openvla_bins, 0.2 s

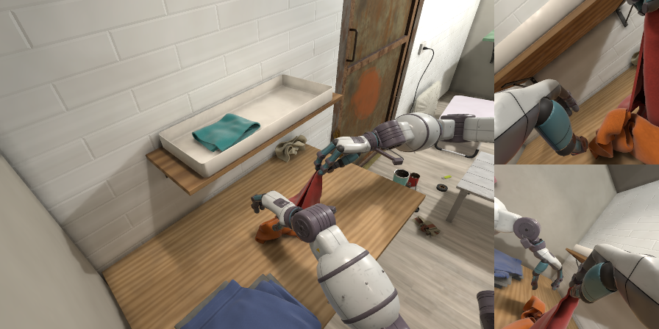R 252 17 919, -66 66 37, -72 -39 -58, 0, tips 21 50 154, 31 63 155, 7 62 154. L 71 177 927, -21 55 81, 59 73 -35, 60, tips 21 -18 153, 30 -98 155, 6 -99 154. Base. Camera 844, -11 -78 -61

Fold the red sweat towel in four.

127 119 125 110 141 124 0 128 128 128 128 128 128 128 128 128 128 128 128 128 128 128 130 128 128 128 128 128 128 128 128 128 128 128 128
